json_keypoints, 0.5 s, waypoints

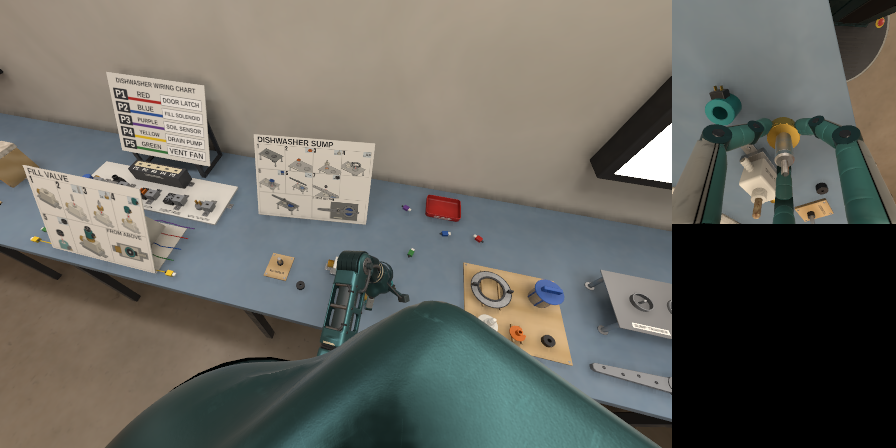R 207 -349 884, 2 4 -100, 47 88 5, 30, tips 0 -24 151, 20 12 151, -19 11 151. Base. Head -49 54. Camera 78 -55 1678, 38 -44 -81, -75 -66 0
{"arm": {"points": [204.6, -353.7, 1003.6, 195.8, -370.7, 882.5, 219.0, -326.7, 884.9], "thumb": [0.0, -24.2, 151.5], "index": [19.9, 11.5, 151.1], "middle": [-19.4, 11.2, 151.3]}, "base": [0.0, 0.0, 0.000], "head": [-0.849, 0.951]}

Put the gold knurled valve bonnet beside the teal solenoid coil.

{"arm": {"points": [191.3, -349.3, 957.5, 184.2, -359.2, 836.9, 204.8, -330.6, 838.4], "thumb": [0.0, 6.6, 133.7], "index": [-14.9, -9.4, 125.2], "middle": [16.4, -8.7, 124.4]}, "base": [-0.2, 0.0, 0.000]}
